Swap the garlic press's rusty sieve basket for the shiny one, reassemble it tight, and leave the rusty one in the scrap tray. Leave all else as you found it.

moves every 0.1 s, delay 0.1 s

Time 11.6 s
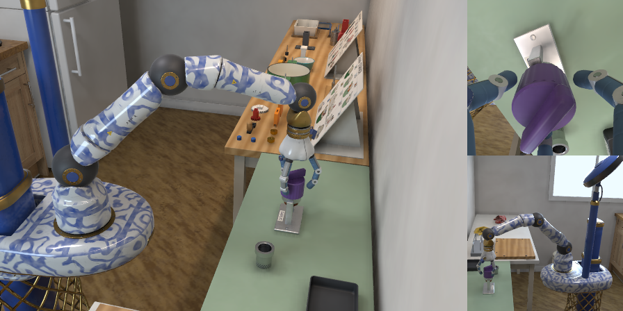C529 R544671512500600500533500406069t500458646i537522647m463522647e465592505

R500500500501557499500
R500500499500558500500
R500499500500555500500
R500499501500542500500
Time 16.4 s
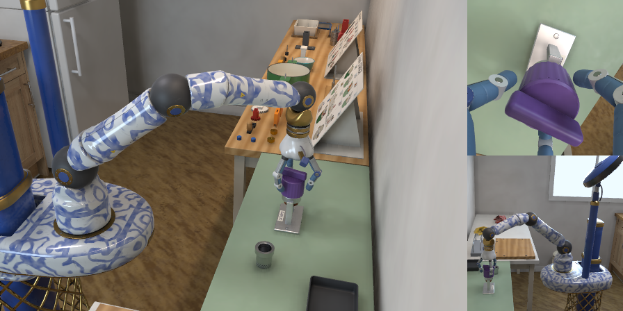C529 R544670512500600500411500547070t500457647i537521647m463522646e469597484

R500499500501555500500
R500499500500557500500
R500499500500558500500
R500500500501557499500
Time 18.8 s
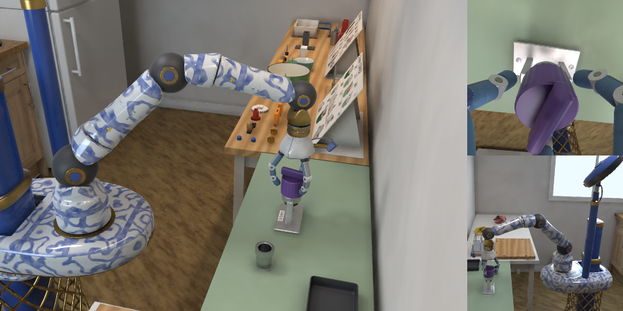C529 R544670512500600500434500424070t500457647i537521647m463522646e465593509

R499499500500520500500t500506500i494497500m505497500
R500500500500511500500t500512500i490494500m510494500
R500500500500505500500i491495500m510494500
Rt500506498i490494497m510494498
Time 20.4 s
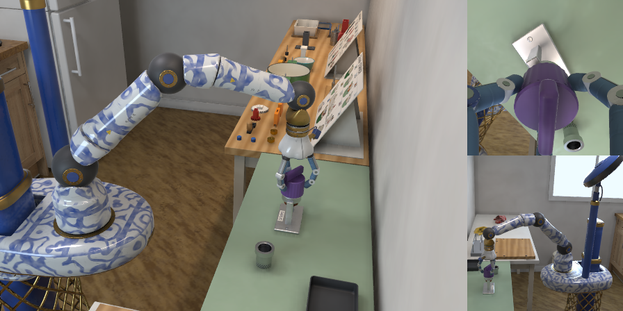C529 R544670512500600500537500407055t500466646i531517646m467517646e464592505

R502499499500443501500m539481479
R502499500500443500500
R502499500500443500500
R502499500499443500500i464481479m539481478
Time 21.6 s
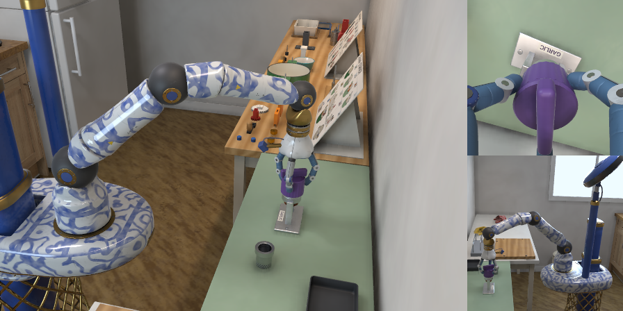C529 R544670512499600500527500596055t500465646i532516646m468518646e467593492

R502498501500443500500
R502498501500442499500
R501497501500443499500i461482479m537481479
R501497501500443500500
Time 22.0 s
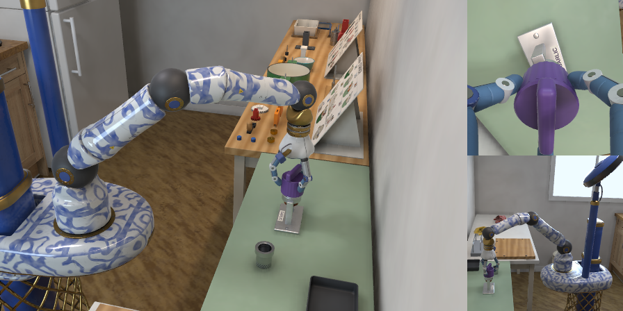C529 R544670512500600500447500585055t500466645i533516646m469518646e468595487

R501497501500443500500
R500497501500457500500
R500499500500479500500
R500500500
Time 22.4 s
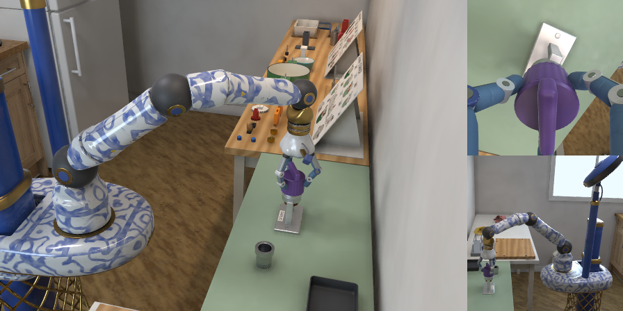C529 R544669512499600500405499532055t500466645i532517646m469519646e469596484

hold
hold
R500497500i460482479m537479479
R500491500e500493499
R500483500e500484498
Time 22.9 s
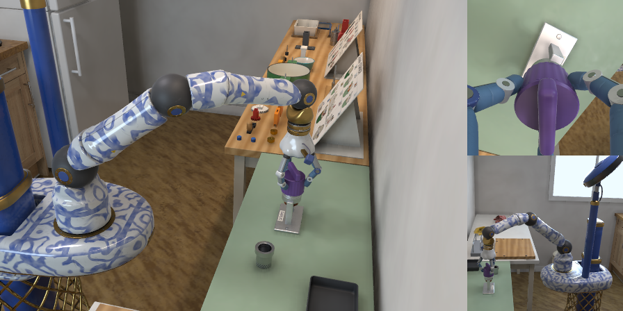C529 R544668512500600500405500531055t500466645i532517646m469519646e469596483

R500477499e500477499
R500472500e499475501
R500471500e499476501
R499475500e499477500
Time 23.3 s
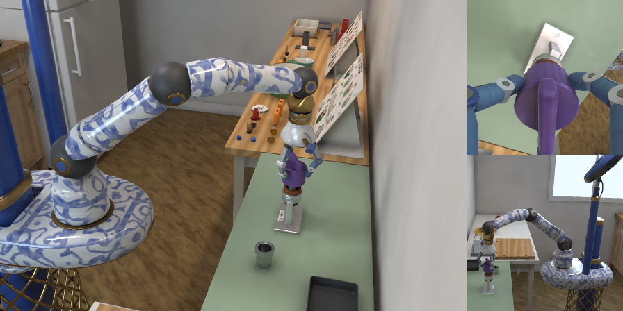C529 R544659512500600500405500531055t500466645i532517646m468518646e469588483

R499477500e499478500
R500480500e500479500
R500481500e500479499
R500486500e501480499
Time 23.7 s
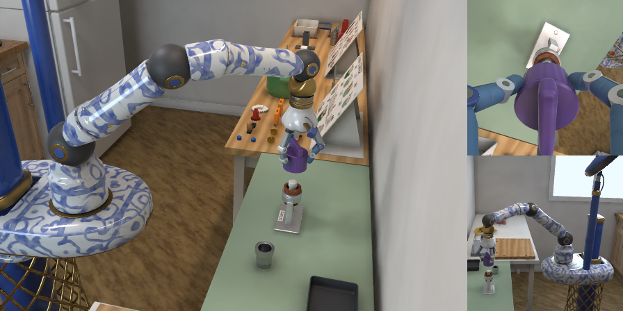C529 R544649512500600500405500531055t500466645i532517646m468518646e469579483

R500491500e500487499
Re500496500
hold
hold
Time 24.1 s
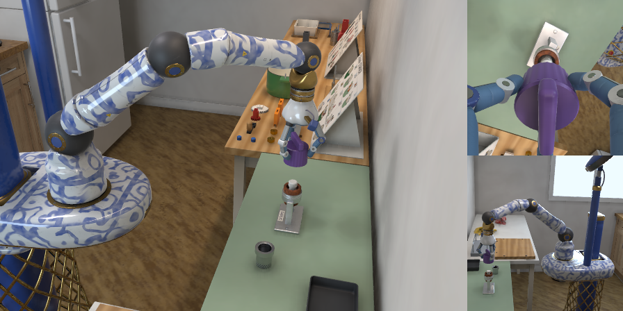C529 R544646512500600500405500531055t500466645i532517646m468518646e469574483

Ri460483479m538480479
R500500499
R500507492500501500500
R501515483500503500500
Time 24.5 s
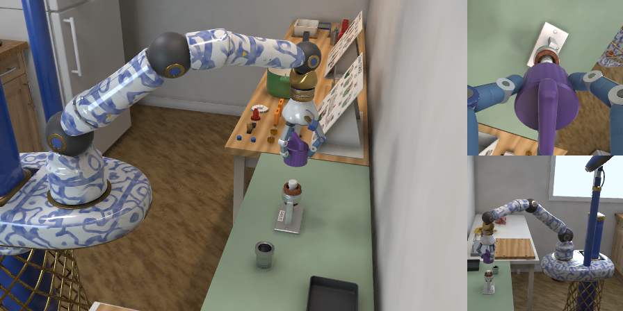C529 R544646512500600500405500531055t500466645i532517646m468518646e469574483

R503524473500505500500
R504532466500506499500
R504535463500507499500
R503536462500507500500
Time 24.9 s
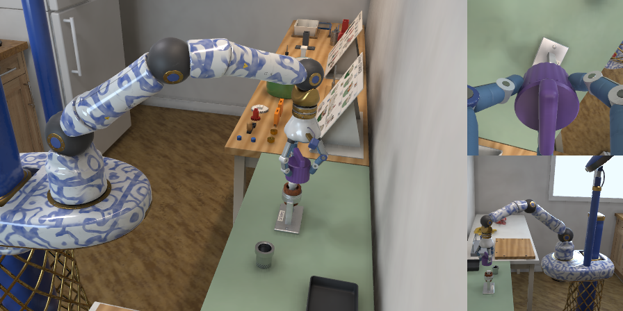C529 R546655502500600500407500537055t500466645i532518646m468518646e470576478

R503537463500507500500
R504538465499506500500
R503539470499505500500
R502540476500504499500
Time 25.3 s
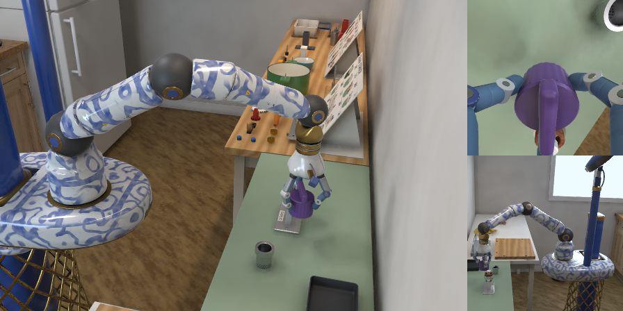C529 R547671487500600500411500546055t500466645i532518646m468518646e472582471

R501537485500503499500
R500530493
R500517498
R500506500
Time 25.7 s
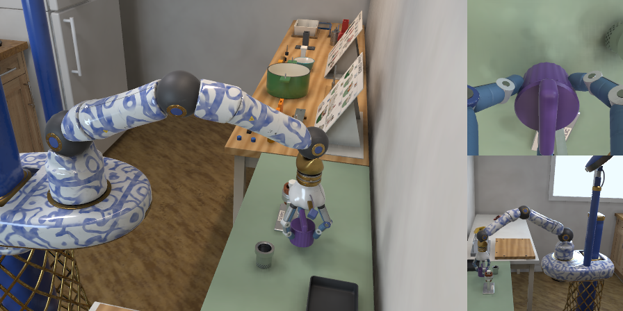C529 R548687480500600500413500550055t500466645i532518646m468518646e475590467

Rt500527489m539481478
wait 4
R500499500
hold
hold
R500506500
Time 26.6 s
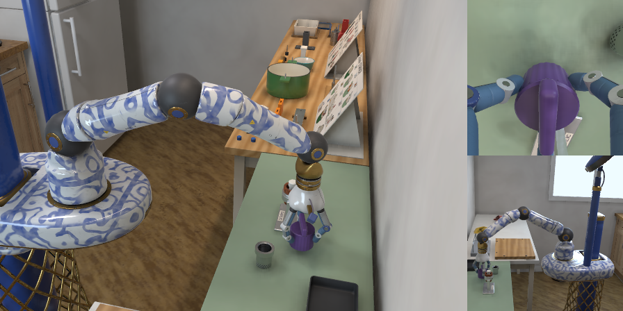C529 R548688480500600500413500550055t500466645i532518646m468519646e476590467

R500512500
R500514500
R500511500
R500506500
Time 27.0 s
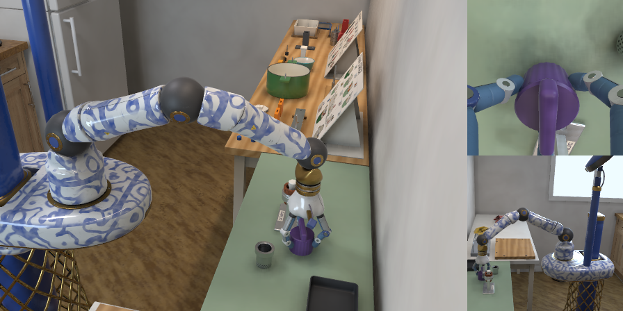C529 R548693480500600500413500550055t500466645i532518646m468519646e477592467

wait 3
Rt500514496i478491493m522489492
R500499500t500501500i499500500m501500500
Rt500499500i501500500m499500500
R499499500t500499500i501500500m499500500
Rt500498500i501500500m499500500
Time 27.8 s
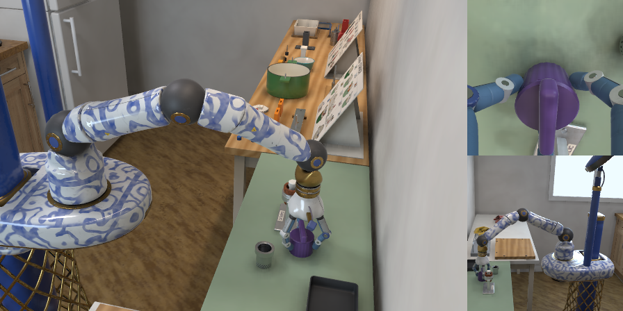C529 R548694480500600500413500550059t500465646i533519646m466520646e477593467

Rt500498500i501501500m499501500
Rt500490500i507505500m493504500
R501491500t500488500i509506500m491506500
R500479500t500494501i504503500m497502500
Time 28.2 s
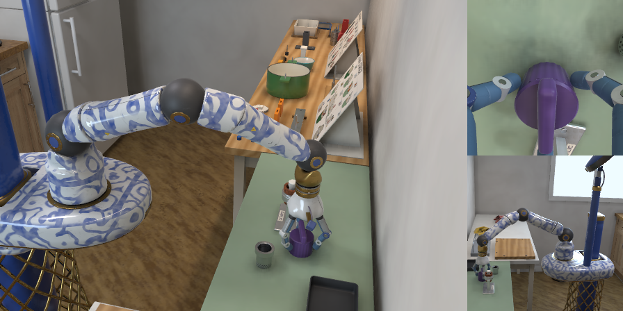C529 R548694480500600500413500550065t500460646i536520646m464521646e477593467

R500466500t500510501i491495500m508495500
R499459501m510494500
R499457507500499500500t500512500i490494500m510494500
R498460517500497501500t500511500i490494500m510494500
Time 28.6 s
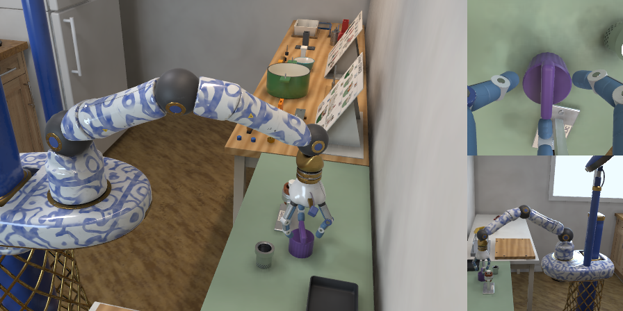C529 R548681480501600500413501550062t500462647i534519647m465520647e474587468

R497465529500494501500t500505500i494497500m509495500
R496470539500492500500t500505500i496498500m504498500
R495475545500491500500t500501500i499500500
R495480547500491501500t500506498i493496498m505497498
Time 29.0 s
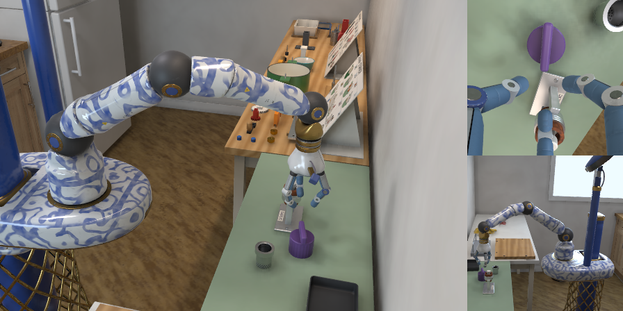C529 R547666491501600500410501543042t500471647i526515647m475514647e471579473

R496489544500491501500t500501500i498499500m502499500
R496500537500493500500t500504499i495497499m505497499
R497509525501495500500t500508497i491495496m510494496
R498516513t500499501i501501501m499500501
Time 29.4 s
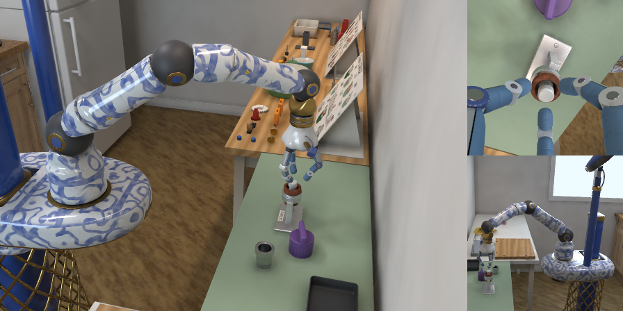C529 R545661509500600499405501531035t500475646i522513646m478513646e471577481

R499519505t500502502i499499502m501499502
R500517501500499500500m500500503
R500511500t500504501i497498501m503498501
R500506499500500500500t500505500i495498500m505497500
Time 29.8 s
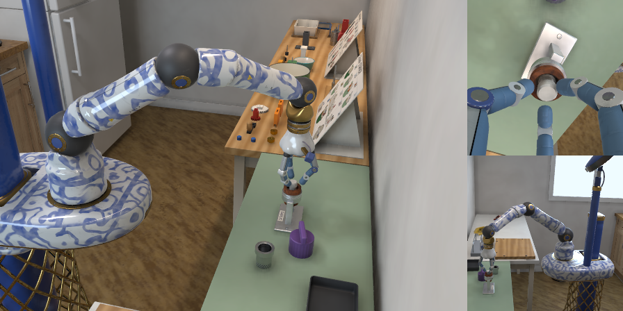C529 R544668512500600500404500529028t500478647i520511647m481511647e473580482

Rt500504499i496498499m504498499
Rt500509496i490494495m510494495
Rt500513493i483490490m517490490
Rt500516492i480488488m520488488
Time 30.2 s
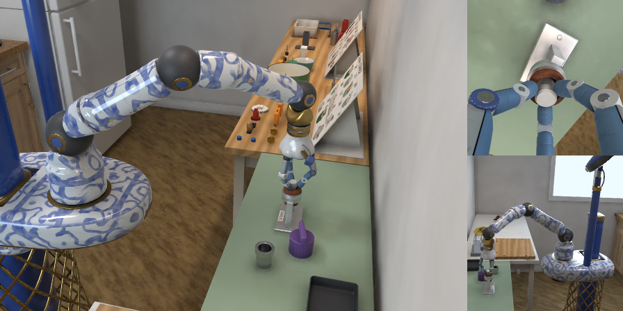C529 R544670512500600500404500529020t500483647i516509647m484509647e474580482

hold
hold
R500485500i481490489
R500471500
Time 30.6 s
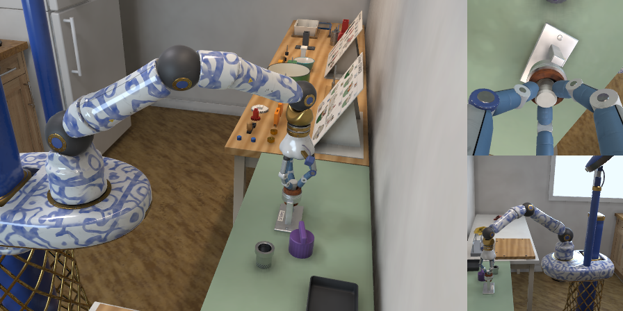C529 R544670512500600500404500529018t500484646i516509646m485508646e474580482

R499459500
R499456499e491488499
R495463491500502500500
R491476480500505500500
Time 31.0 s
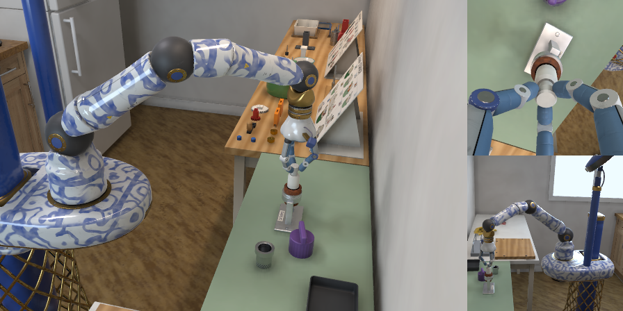C529 R544655512500600500404500529018t500484646i515509646m485508646e470575482

R485491467500507500500
R481504458500509501500
R479513454500510501500
R479516453500511500500
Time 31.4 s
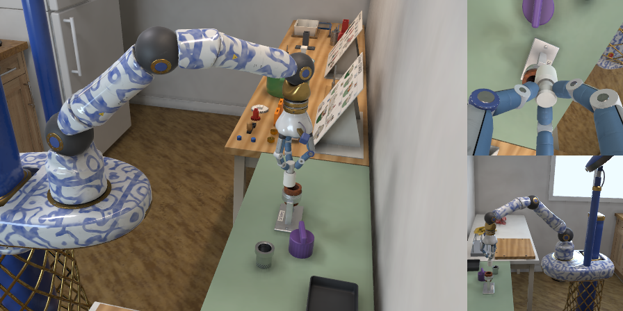C529 R539650500500600500407500538018t500484646i515509646m485508646e463569476

R478517453500511500500
R478518454500510500500
R479519455500510501500t500514493m520490488
R480520457500510501500
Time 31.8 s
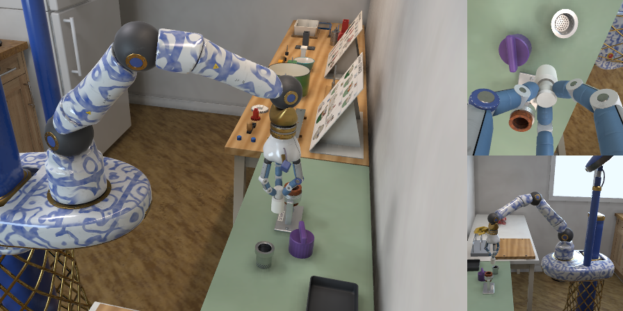C529 R530657480501600500414501551018t500484646i515509646m485508646e455565467

R485520467500507500500
R490518477499505500500
R495511489
hold
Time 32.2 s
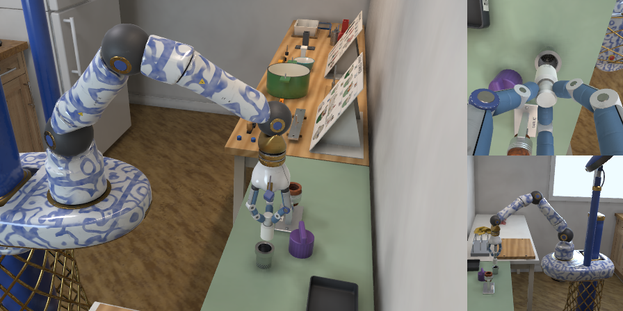C529 R523665466500600500421500561018t500484646i516509646m485509646e452565461

R499500500500500500500
hold
R500500500
R500504501
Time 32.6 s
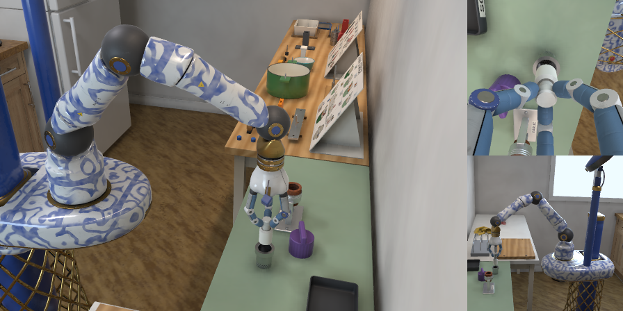C529 R523667465500600500421500561018t500484646i516509646m485509646e452565461

R500509502
R500511501
R500511500
R499512500
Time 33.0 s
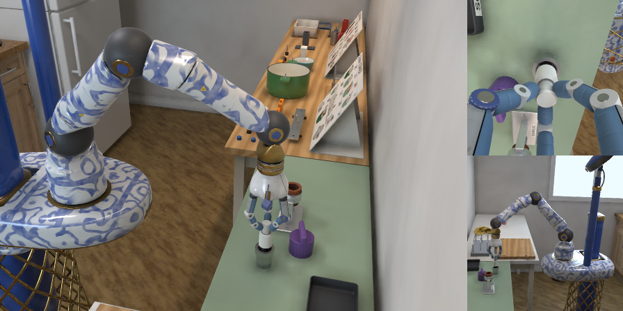C529 R523670466500600500421500561018t500484646i516509646m485509646e453566461

R499514501
R500519500
R500523500
R501524500
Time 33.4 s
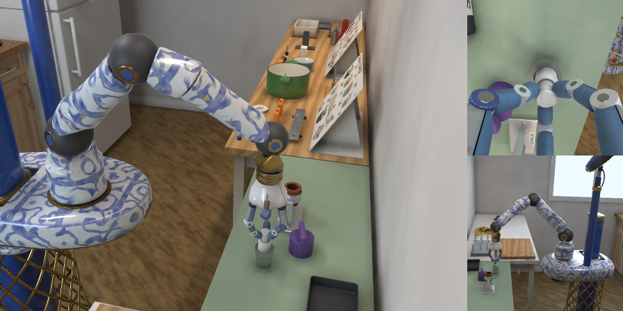C529 R523677466500600500421500561018t500484646i516509646m485509646e455569460

R500521500
R500513500
hold
Ri480490488m519489488
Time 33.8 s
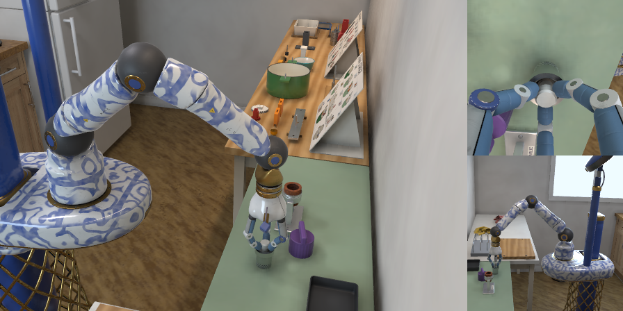C529 R523685466500600500421500561017t500484646i516509646m485508646e459573459

hold
Rt500511495i484493492m515492492
R500499500t500504499i495497498m505497498
R500498500t500499500i501500500m500501500
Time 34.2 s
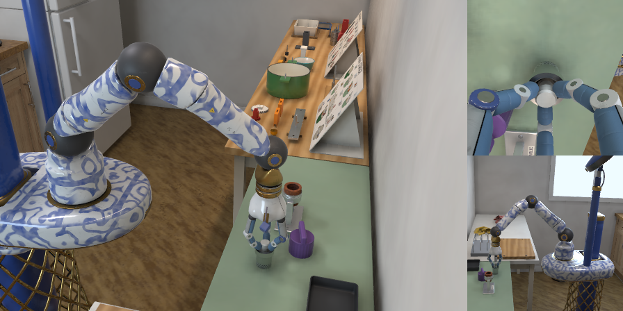C529 R523685466500600500421500561018t500484646i515509646m485508646e459573459

Rt500499500i501500500m499501500
Rt500498499i501501499m499501499
Rt500498499i501501499m498501499
Rt500494500i505503500m495503500
